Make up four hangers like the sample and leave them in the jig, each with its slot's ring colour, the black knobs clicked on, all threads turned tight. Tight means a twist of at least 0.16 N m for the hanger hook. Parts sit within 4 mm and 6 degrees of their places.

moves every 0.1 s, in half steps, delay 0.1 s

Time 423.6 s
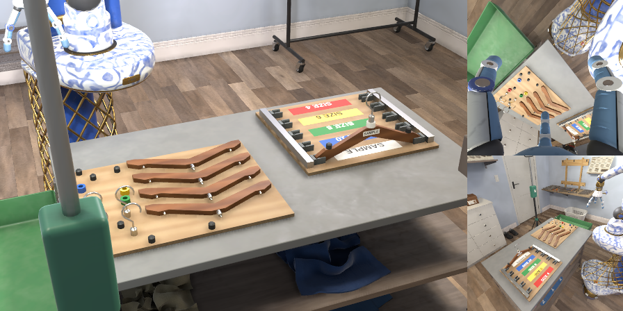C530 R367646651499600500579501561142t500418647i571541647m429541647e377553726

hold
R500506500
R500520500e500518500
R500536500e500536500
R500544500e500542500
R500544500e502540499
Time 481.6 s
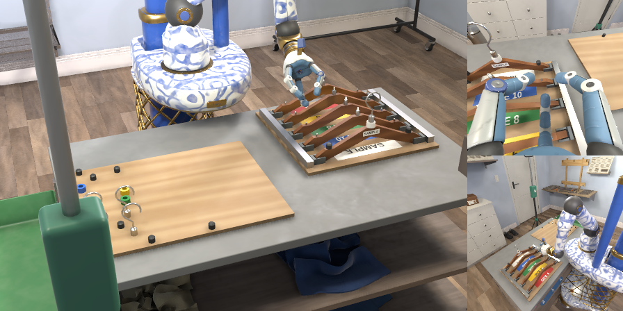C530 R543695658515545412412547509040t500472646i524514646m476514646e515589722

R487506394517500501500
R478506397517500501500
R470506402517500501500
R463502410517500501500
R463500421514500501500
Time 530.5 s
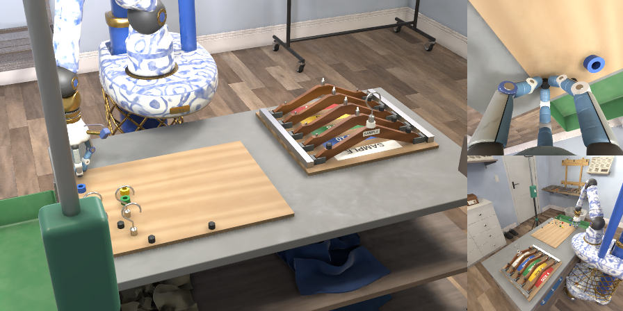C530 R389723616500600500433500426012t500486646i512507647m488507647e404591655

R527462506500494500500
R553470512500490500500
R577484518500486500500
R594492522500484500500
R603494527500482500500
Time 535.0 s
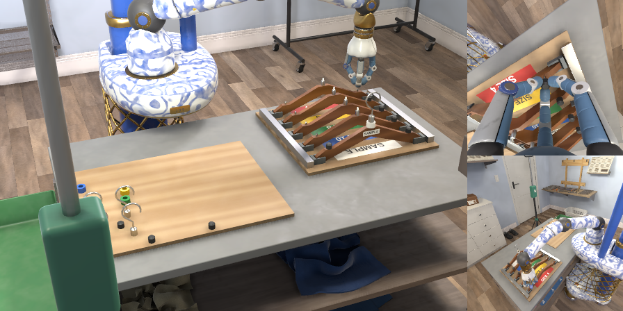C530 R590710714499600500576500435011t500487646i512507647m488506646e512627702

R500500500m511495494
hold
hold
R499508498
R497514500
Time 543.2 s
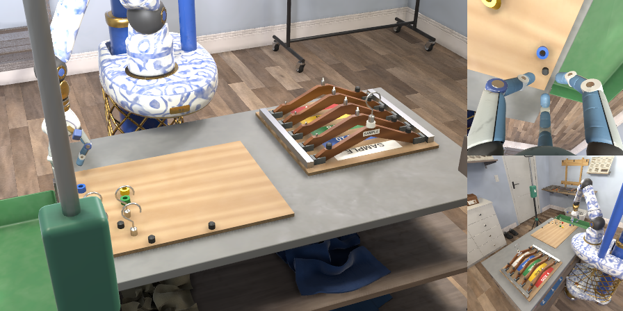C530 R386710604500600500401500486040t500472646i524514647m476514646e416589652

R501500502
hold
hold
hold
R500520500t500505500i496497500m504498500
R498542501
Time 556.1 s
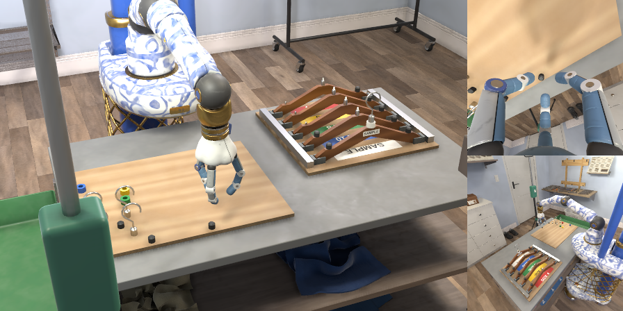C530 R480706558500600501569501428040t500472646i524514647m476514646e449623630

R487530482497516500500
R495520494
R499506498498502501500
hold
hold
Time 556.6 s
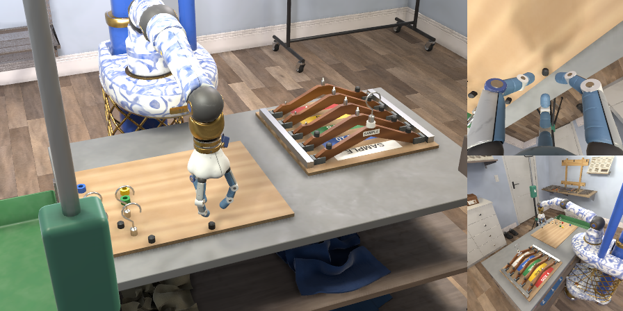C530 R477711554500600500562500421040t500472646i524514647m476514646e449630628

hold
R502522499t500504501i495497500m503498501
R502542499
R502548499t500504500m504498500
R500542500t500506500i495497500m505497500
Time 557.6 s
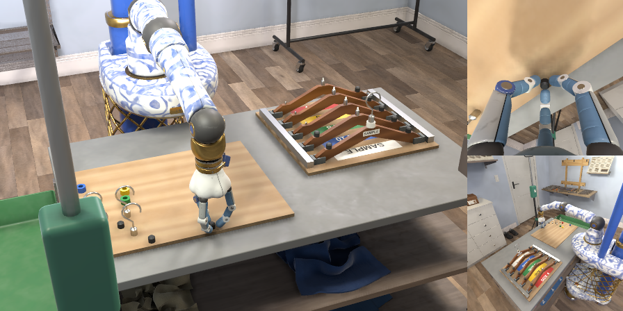C530 R477723554500600500562500422017t500484647i513508647m485509647e450638627

Rt500506500i495497500m505497500
Rt500503499i496498498m504498498
Rt500506497i492495495m508495495
R501496502t500508495i488493492m512493492
R505478509500498500500t500509495
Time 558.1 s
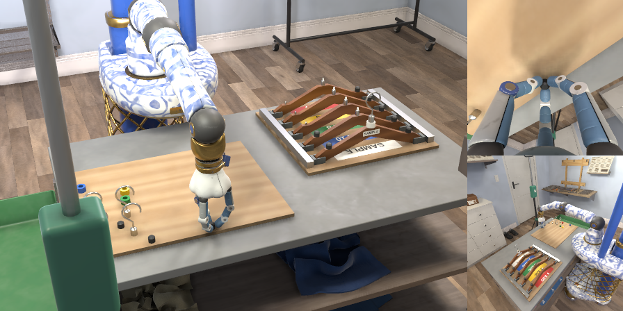C530 R477723554500600500562500422012t500486647i511506647m487508647e450638627

R512462519500494500500
R524468543500486500500
R538480565500480500500m511493494
R549486580502476499500
R552488587502472499500
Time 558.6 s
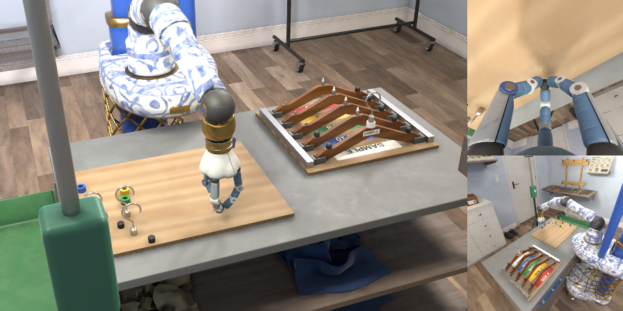C530 R484716565500600499571500430011t500487647i510506647m487508647e450623630

R554488589500472500500
R554488589501472502500e509452529
R554488589503472500500e510460526
R552488587502472499500
R552488587502470499500
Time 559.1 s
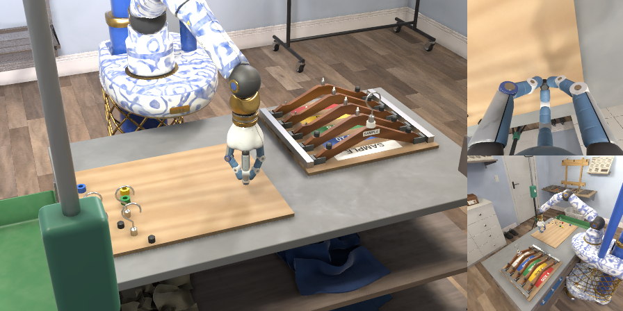C530 R499713589500600499587500451011t500487647i510506647m487507647e453607639

R554488589503470500500
R554490589501472502500
R552490590501472502500
R552488587502472499500
R552488587502472499500
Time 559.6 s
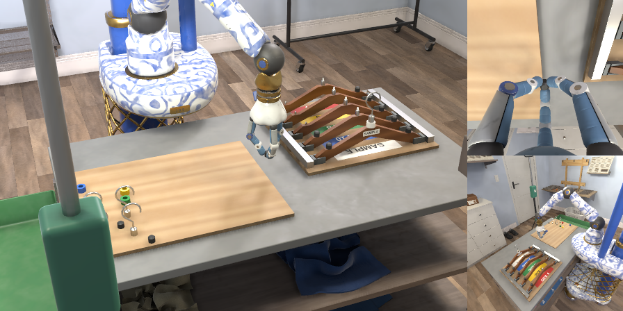C530 R514710614500600500598500478011t500487647i510506647m487507647e460598648

R554488589500472500500
R554488586500472500500
R552490587503472500500
R552490587503472500500
R554488589500472500500
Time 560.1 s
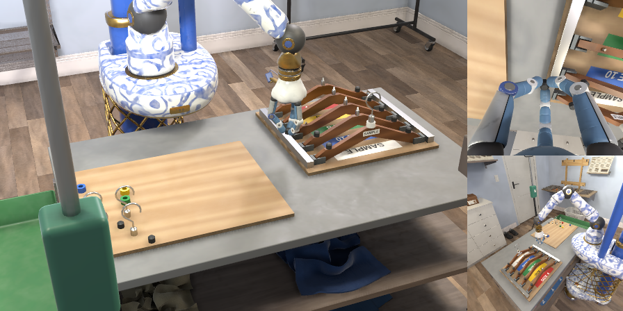C530 R529707639500600500600500505011t500487647i510506647m487507647e468594657

R551488586500472500500
R545494575502476499500
R537502561502478499500
R523514538500482500500i490495494
R512526519500486500500
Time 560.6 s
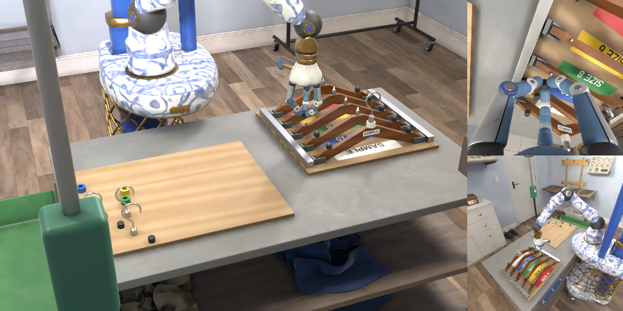C530 R542706659500600500596500529011t500487647i510506647m487507647e477594664

R505520506
R501506502502498499500
hold
R499498498500500500500
hold
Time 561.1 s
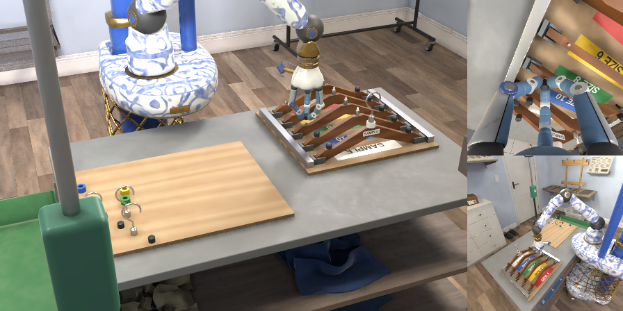C530 R543710661500600501594500534011t500487647i510506646m487507647e479597663

R500500500
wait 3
R501508502
R503516503500500503500
R501516502
R500512500
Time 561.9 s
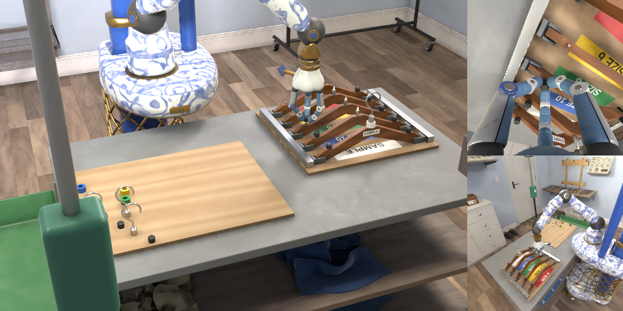C530 R543712661499600500594501534011t500487647i510506646m487507647e480598663

R498508501
R498506501
hold
R500500500
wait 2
R500506500
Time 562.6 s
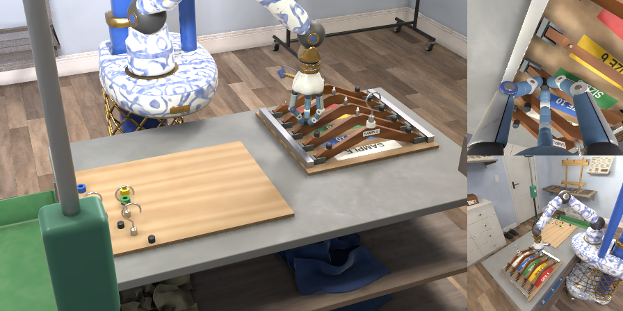C530 R543714661499600500594501533011t500487647i510506646m487507647e481599663

R500510500
R500514500
R500516500
hold
hold
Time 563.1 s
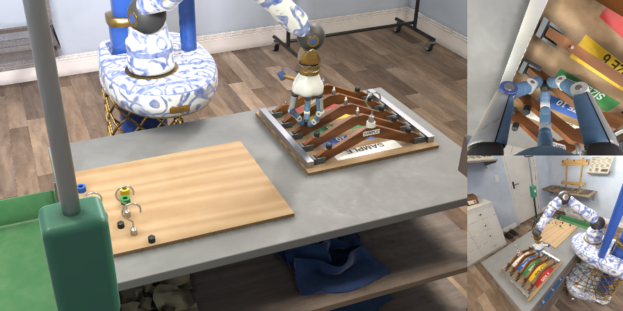C530 R543715661499600500594501533010t500487646i510506646m488507646e482600663

R502504499
R500496500
R500490500
R500486500
R500490500
Ri491495496
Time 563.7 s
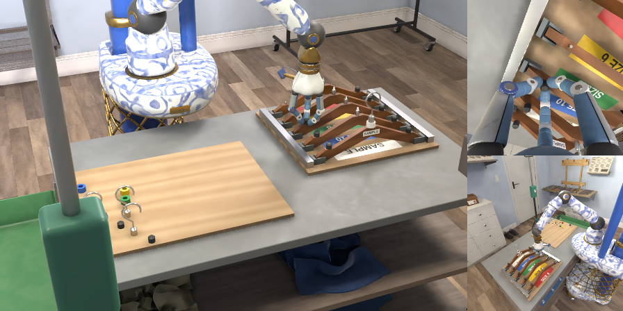C530 R543714661499600500594501534010t500487646i510506646m487507647e481599663

hold
hold
hold
R499508498t500504498i495497498m506496497
R499514498t500500499i499500500m501500500e502512490
R500510500t500499500i501500500m499500500e502510490
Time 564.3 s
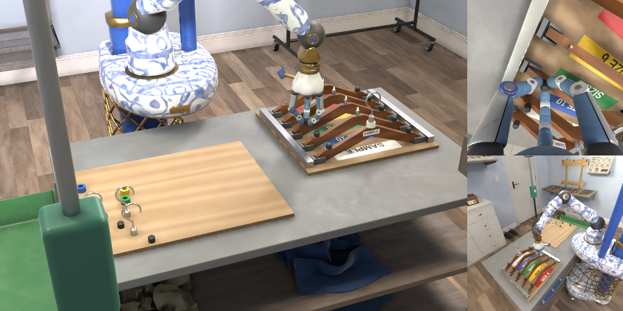C530 R543715661499600500594501534011t500486646i511506647m487508647e482599663

Rt500499500i501501500m499501500e502504496
Rt500498500i502501499m498501499
R500498500t500497500i503502500m498501500
R500490500t500491500i508505500m493504500
R499482498t500488500i511507500m491505500
R492470491500504500500t500491500
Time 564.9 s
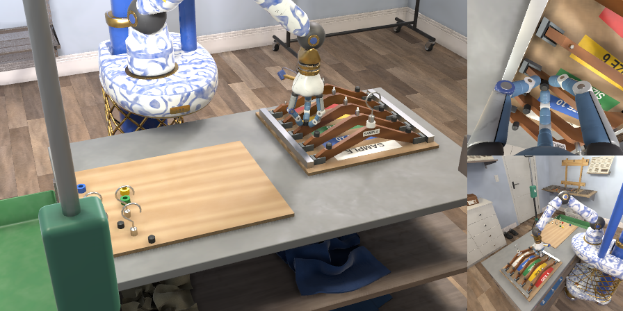C530 R543715661499600500594501534021t500481646i515508646m483510647e481600662

R483464480502508499500
R467474460502518499500
R450490440500528500500
R438496427500534500500
R433498421500536500500
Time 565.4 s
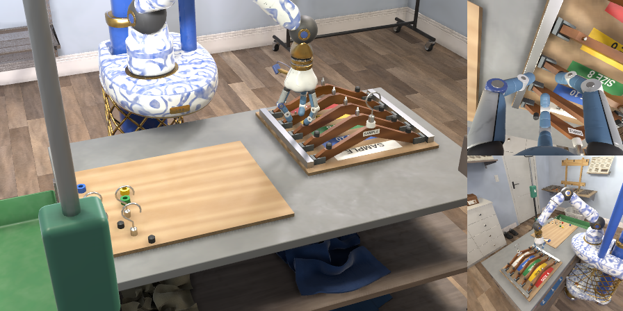C530 R536708652500600501598500520039t500472646i524514646m476514647e473595661

R432498416500536500500
R432498419500538500500
R432496419500538500500
R433496418500536500500
R432498416500538500500
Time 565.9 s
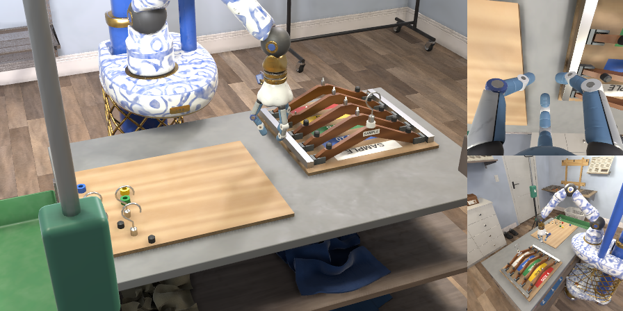C530 R517707630501600501599499484039t500472646i524514646m476514647e461591655

R430498418497538500500
R432498419497536500500
R432498419500536500500
R432498419500538500500
R432498419497538500500
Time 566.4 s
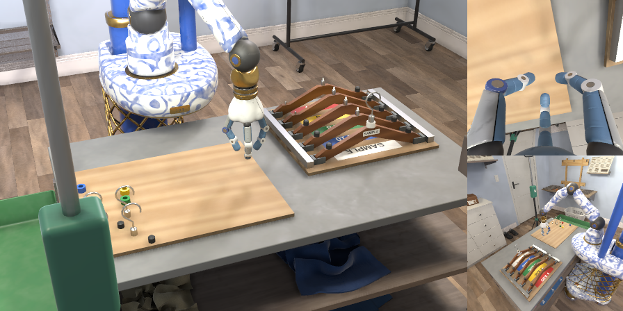C530 R497707607502600500587499451039t500472646i524514646m476514647e451593650

R433498418497536500500
R433498418500538500500
R430498418500538500500
R432498419497536500500
R432498419497536500500
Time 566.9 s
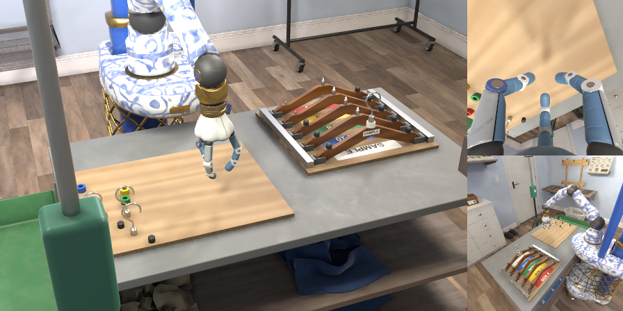C530 R478706584502600500563498422039t500472646i524514646m476514647e443598643

R433498418497538500500
R433498418497538500500
R432498419498536501500
R433498418498536501500
R434498419497536500500
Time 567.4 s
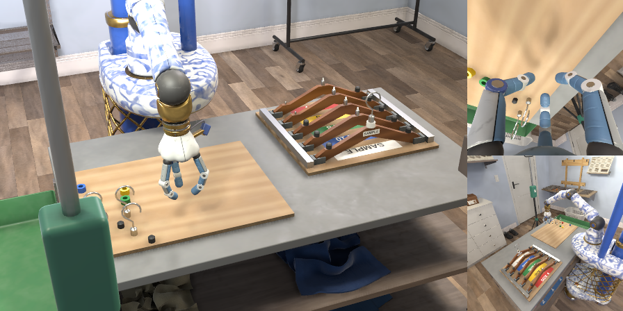C530 R459706561501600498532498405039t500472646i524514646m476514647e438610634

R441502427497534500500
R450510440497532500500
R469522461497526500500
R487528482498518501500
R498520494498510501500
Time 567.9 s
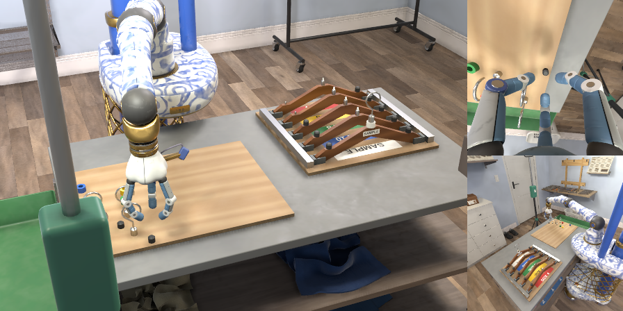C530 R444708544501600497501497400039t500472646i524514646m476514647e436633626

hold
hold
hold
hold
R497520497t500505500i496498500m504498500
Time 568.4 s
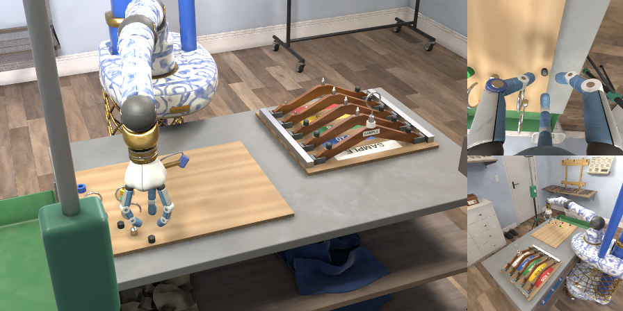C530 R444711543500600496496496400039t500472646i524514646m476514647e436635625

R497542497
R497548497t500505500m504498500
R499542498t500505500i496498500m504497500
R499532498t500504500i496498500m504497500
R502520499t500505500i496498500m504497500
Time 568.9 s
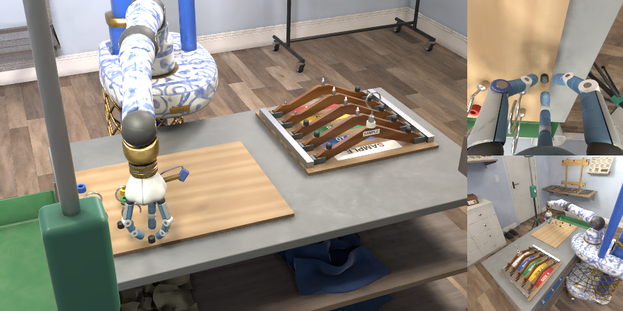C530 R443720542500600496497496400029t500479646i520512646m480511647e436642624

R502508499t500505500i496497500m505498500
R500502500t500505500i496497500m505498500
Rt500505500i496497500m505498500
Rt500505500i496498500m505497500
Rt500503500i498499500m502498500
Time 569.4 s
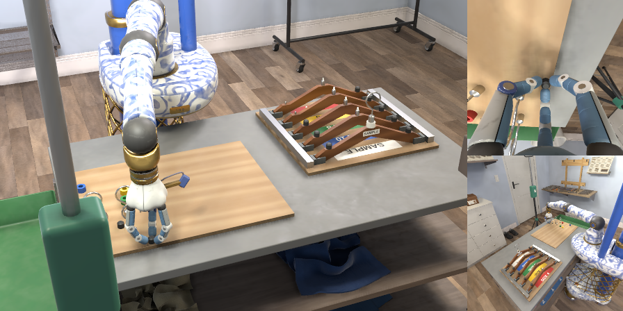C530 R443723542500600496497496400015t500486647i514508647m487508647e436644624

Rt500502498i496498497m504497497
R501496502t500505496i492495495m509495494
R507480508500496500500t500508496i489493494m512493493
R514462519500492500500t500508496i490494495m511494494
R530468543500484500500m510495495
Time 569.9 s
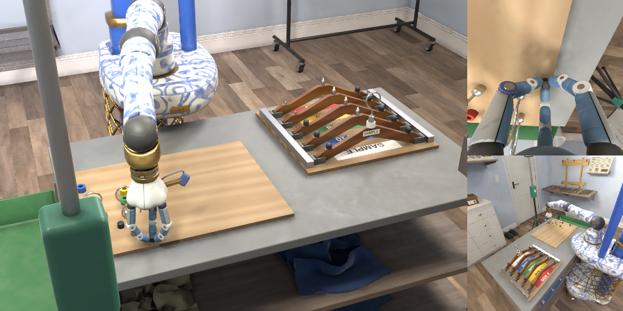C530 R443722542500600496497496400012t500487646i513507646m488507646e436641624

R545482564500474500500e498394528
R555488577500468500500
R560490583500466500500
R564492588502466499500
R562492589503466500500
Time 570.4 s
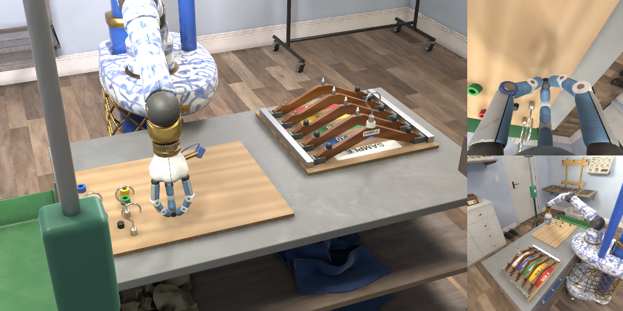C530 R456716560501600495522495403011t500488646i513507646m489507646e437614632

R561492588503464500500
R561492588503464500500
R558492587503466500500
R558492587502466499500
R558492587500466500500
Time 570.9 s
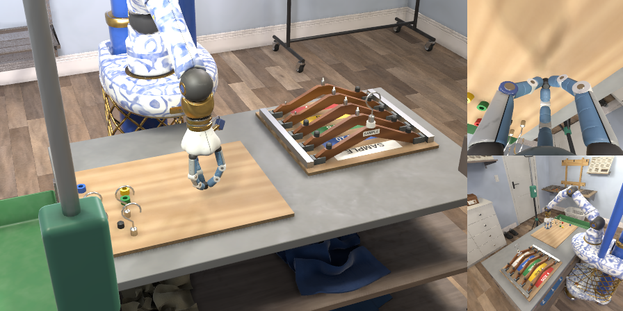C530 R474713584502600496554495416011t500488646i513507646m489507646e443599642

R558492587501466502500
R559492589503466500500
R557492589502464499500
R557492589502464499500
R557492589501466502500
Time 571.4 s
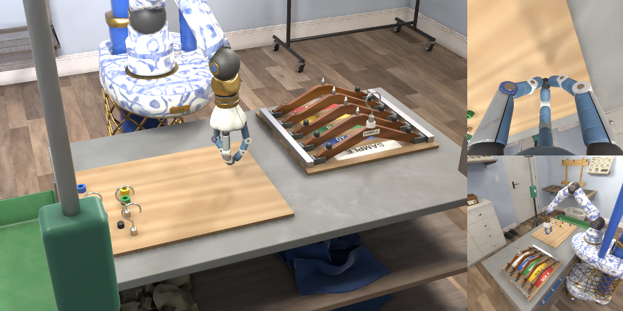C530 R489712606504600497576495436011t500488646i513507646m489507646e449590652

R558492587500466500500e520486525
R557492589502466499500e520488523
R555490587503466500500e525490526
R558490587503466500500e530492525
R558492587502464499500e528494523
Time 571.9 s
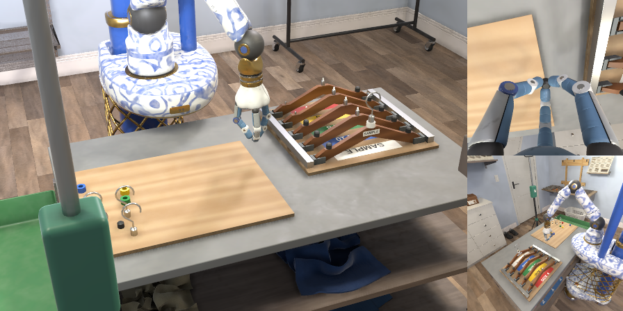C530 R507709634504600498595495468011t500488646i513507646m489507646e456586660

R558492587500464500500e531498523
R560492586500466500500
R560492586502466499500
R560492586502466499500
R558492585500466500500
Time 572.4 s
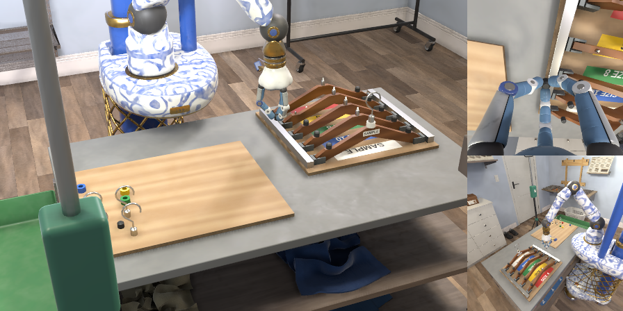C530 R523707658505600500600495501011t500488646i513507646m489507646e465585667

R552496577500468500500
R543502564502472499500
R527516540502478499500
R513526518502482499500i489495495m509494495
R505520506
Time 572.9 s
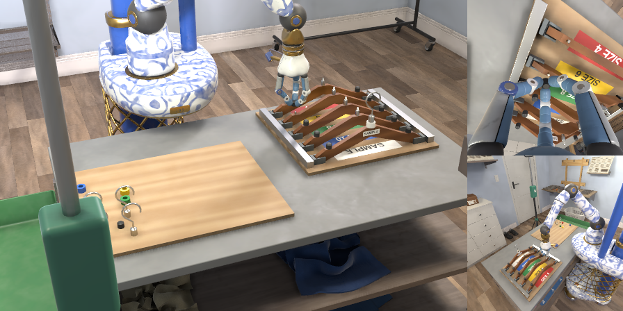C530 R536707677504600501596495529011t500488646i513507646m489507646e475589671

hold
R499500498500500500500
R499498498
hold
hold
hold
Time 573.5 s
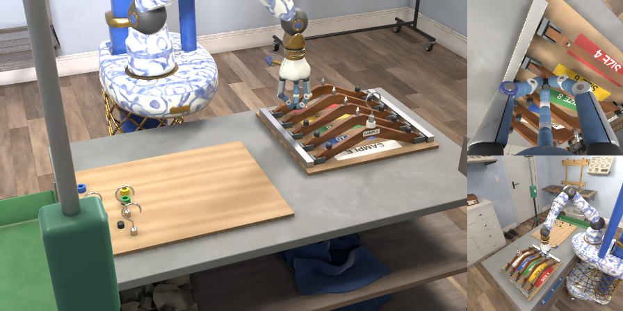C530 R537710678505600502594495533011t500488646i513507646m488506646e477590670

R500506500501500502500
R502510499501500504500
R502512499
R500510500501500502500
R500508500
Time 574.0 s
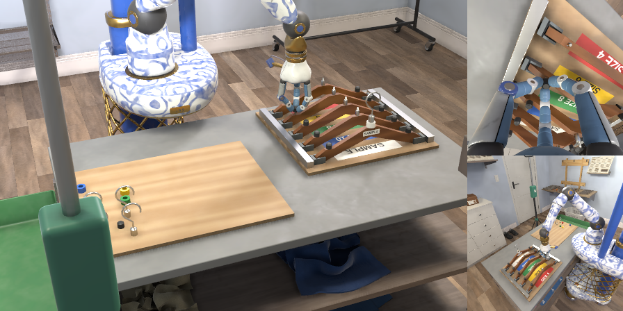C530 R537712678502600503594497533011t500488646i513507646m488506646e478592669

R500506500i490494494m510495495
hold
hold
hold
R500506500
